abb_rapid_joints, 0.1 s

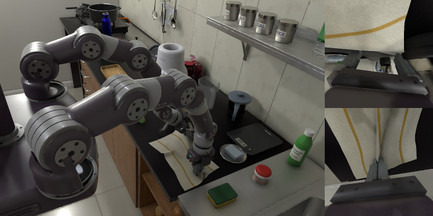R joints -13 77 10 63 -1 30 104, 534 -81 13, 1 0 -100, 100 -1 1, 6. L joints -8 72 25 67 12 -31 -19, 637 136 38, 74 1 -68, 17 97 19, 93. Torso joints 881. Base. Camera 56 -612 789, 40 72 -57, 89 -45 6
T_ROB_R: MoveAbsJ [-13.0,77.1,9.7,62.6,-0.7,30.1,104.4], vmax, fine, tool0;
T_ROB_R: g_MoveTo 6.4;
T_ROB_L: MoveAbsJ [-7.5,71.7,25.1,66.7,11.5,-31.3,-19.5], vmax, fine, tool0;
T_ROB_L: g_MoveTo 93.2;
Set_torso [880.5];
Set_base [0.0,0.0,0.0];

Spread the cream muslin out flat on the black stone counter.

T_ROB_R: MoveAbsJ [-13.1,77.7,9.7,62.3,-1.1,30.1,104.8], vmax, fine, tool0;
T_ROB_R: g_MoveTo 4.6;
T_ROB_L: MoveAbsJ [-7.4,71.7,25.0,66.6,11.4,-31.2,-19.5], vmax, fine, tool0;
T_ROB_L: g_MoveTo 94.0;
Set_base [-0.1,-0.1,0.0];
